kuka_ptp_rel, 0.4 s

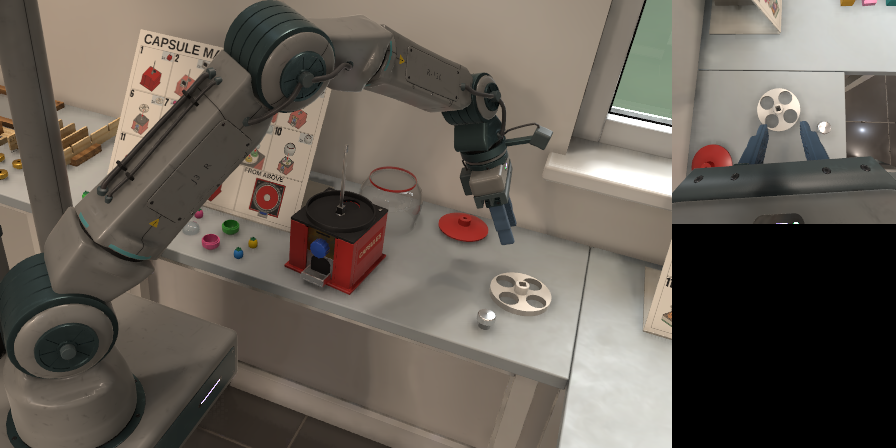R joints -50 39 10 77 -34 52 -111, 491 508 137, 44 5 -90, 11 -99 0, 42. Torso joints 395. Base. Camera 535 -426 718, -28 78 -56, 92 38 7

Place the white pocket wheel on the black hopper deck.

PTP_REL {A1 1.82, A2 9.21, A3 0.08, A4 -7.48, A5 -0.39, A6 -2.04, A7 -2.40}
